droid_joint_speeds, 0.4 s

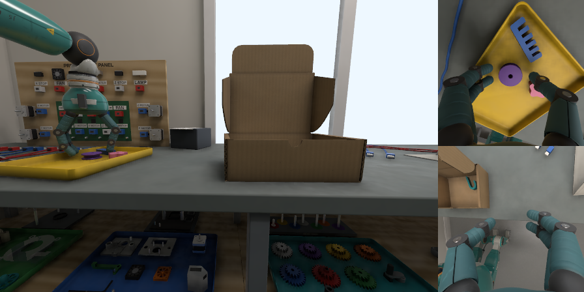R joints 127 121 -66 123 -63 85 -55, 419 -354 992, 33 19 -92, 6 -98 -18, 53, tips 0 -36 146, 12 35 147, -12 34 146. L joints 130 80 -101 84 -76 79 -32, 599 350 831, 5 3 -100, 48 -88 0, 61, tips 0 40 146, 12 -38 147, -12 -38 147. Torso joints 315. Base. Head 2 8. Camera 180 3 896, 99 3 -14, 3 -100 0

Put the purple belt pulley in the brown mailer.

[0.00, 0.00, 0.00, 0.00, 0.00, 0.00, 0.00, 0.58, 0.000, 0.000, 0.000, 0.000, 0.000, 0.000, 0.000, 0.000, 0.000, -0.03, -0.01, 0.00, 0.01, -0.01, -0.03, 0.01, 0.55, 0.000, -0.009, 0.000, 0.000, 0.010, 0.000, 0.000, 0.009, 0.000, 0.000, 0.000, 0.000, 0.000, 0.00, 0.00]
